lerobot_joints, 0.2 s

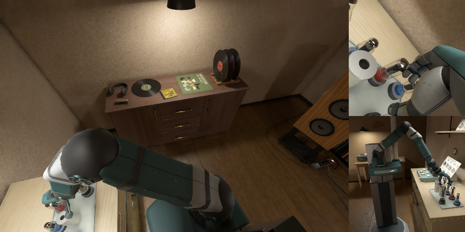R joints -62 45 104 -10 -17, 346 538 971, 20 0 -98, 26 97 6, 52, tips 15 14 124, 21 80 125, 4 80 125. Torso joints 755. Base. Camera 12 142 1704, 61 -26 -75, -39 -92 0
{"j1.pos": -61.6, "j2.pos": 44.6, "j3.pos": 103.8, "j4.pos": -10.0, "j5.pos": -17.1, "grip.pos": 54, "thumb_x.pos": 14.6, "thumb_y.pos": 13.6, "thumb_z.pos": 124.4, "index_x.pos": 21.1, "index_y.pos": 80.3, "index_z.pos": 125.2, "middle_x.pos": 4.1, "middle_y.pos": 80.2, "middle_z.pos": 124.8, "t1.pos": 755.0, "forward.pos": 0.0, "left.pos": 0.0, "turn_left.pos": 0.0}

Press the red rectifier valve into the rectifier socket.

{"j1.pos": -63.2, "j2.pos": 48.2, "j3.pos": 90.9, "j4.pos": 1.6, "j5.pos": -18.9, "grip.pos": 54, "thumb_x.pos": 14.6, "thumb_y.pos": 12.9, "thumb_z.pos": 123.7, "index_x.pos": 21.1, "index_y.pos": 80.4, "index_z.pos": 125.2, "middle_x.pos": 4.1, "middle_y.pos": 80.3, "middle_z.pos": 124.9, "t1.pos": 754.9, "forward.pos": 0.1, "left.pos": 0.0, "turn_left.pos": 0.0}
